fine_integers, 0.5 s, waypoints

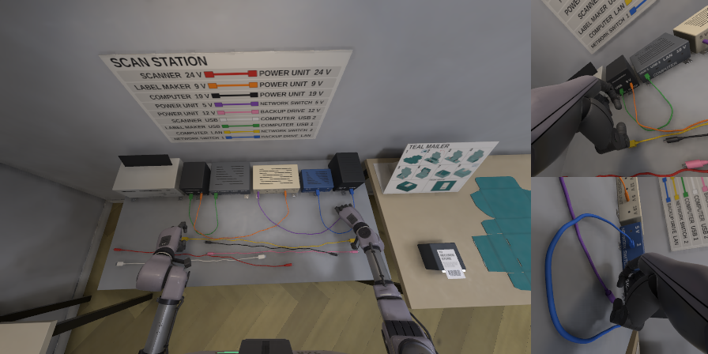R 433 -415 21, 54 -35 -77, 66 74 13, 10, tips 16 29 108, 22 64 110, 5 43 74, -11 40 66, -27 38 60. L 293 333 167, 10 2 -99, -98 -19 -10, 13, tips 16 -27 108, 23 -66 109, 5 -43 74, -11 -40 66, -27 -38 59. Base. Head 0 66. Camera 219 0 934, 41 0 -91, 0 -100 0
43334,-41544,2115,9289,22722,-1607,994,1551,2889,10843,2245,6426,10956,500,4340,7424,-1128,3973,6566,-2710,3792,5987,29253,33311,16696,-23668,19429,-996,1292,1555,-2689,10806,2264,-6617,10933,500,-4346,7429,-1132,-4020,6559,-2711,-3789,5927,0,0,0,-17,11519

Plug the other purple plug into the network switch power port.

43316,-41547,26,9341,22684,-1617,1002,1557,2878,10841,2209,6434,10951,500,4340,7434,-1154,3964,6566,-2723,3811,5934,29268,33307,16696,-23668,19433,-1000,1253,1479,-2704,10809,2237,-6624,10928,500,-4334,7379,-1150,-4017,6568,-2718,-3787,5934,-1,18,1,-12,11519
